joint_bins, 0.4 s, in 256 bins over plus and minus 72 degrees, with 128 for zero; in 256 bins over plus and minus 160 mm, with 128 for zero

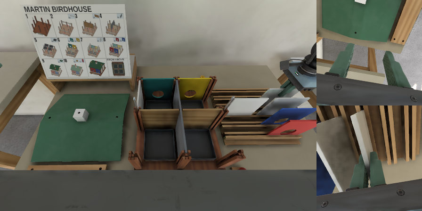R joints 124 59 -120 66 -76 72 -87, 549 -534 873, 0 0 -100, 100 2 0, 5. L joints 146 72 -99 107 -75 107 -52, 424 410 1103, -1 1 -100, -100 -2 1, 50. Torso joints 421. Base. Head 0 56. Camera 178 0 1317, 57 0 -82, 0 -100 0

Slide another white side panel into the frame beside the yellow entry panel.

143 130 126 131 129 140 129 1 128 128 128 128 128 128 128 116 128 128 128 128 128 128
